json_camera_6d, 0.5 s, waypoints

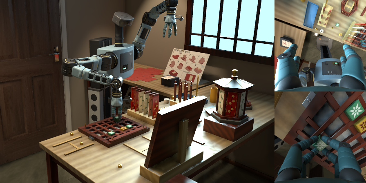R -124 156 1848, -2 95 31, -2 31 -95, 6, tips 19 -12 130, 19 11 130, -19 11 130, -19 -11 131. L 229 -400 2125, -2 95 31, -44 27 -86, 112, tips 19 66 131, 19 -66 131, -19 -66 131, -19 66 131. Base. Camera 765, 2 -95 -30
{"right": {"position": [-0.124, 0.156, 1.848], "rotation": [1.000, 0.024, -0.012, -0.019, 0.306, -0.952], "gripper": 0.006, "thumb": [0.019, -0.012, 0.130], "index": [0.019, 0.011, 0.130], "middle": [-0.019, 0.011, 0.130], "ring": [-0.019, -0.011, 0.131]}, "left": {"position": [0.229, -0.400, 2.125], "rotation": [0.896, 0.150, -0.418, -0.444, 0.267, -0.855], "gripper": 0.112, "thumb": [0.019, 0.066, 0.131], "index": [0.019, -0.066, 0.131], "middle": [-0.019, -0.066, 0.131], "ring": [-0.019, 0.066, 0.131]}, "base": [0.000, 0.000, 0.000]}

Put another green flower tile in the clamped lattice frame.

{"right": {"position": [-0.125, 0.172, 1.853], "rotation": [1.000, 0.024, -0.011, -0.018, 0.307, -0.952], "gripper": 0.000, "thumb": [0.018, -0.009, 0.129], "index": [0.019, 0.005, 0.128], "middle": [-0.018, 0.005, 0.128], "ring": [-0.018, -0.006, 0.129]}, "left": {"position": [0.229, -0.400, 2.125], "rotation": [0.896, 0.149, -0.419, -0.444, 0.267, -0.855], "gripper": 0.112, "thumb": [0.019, 0.066, 0.131], "index": [0.019, -0.066, 0.131], "middle": [-0.019, -0.066, 0.131], "ring": [-0.019, 0.066, 0.131]}, "base": [0.000, 0.000, 0.000]}
